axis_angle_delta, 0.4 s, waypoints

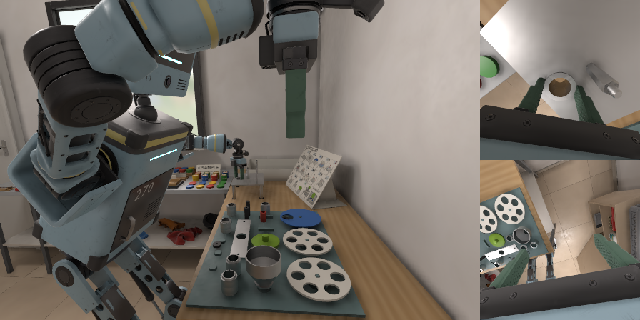R 569 -349 493, 0 0 -100, 0 -100 0, 110. L 252 706 103, 0 0 -100, 75 -66 0, 51. Base. Camera 563 -689 517, -21 96 -21, 98 20 -4

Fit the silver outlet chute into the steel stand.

right position: 0.0 0.0 0.0
left position: 0.0 0.0 0.0; gripper: 6.6
base: 0.0 0.0 0.0
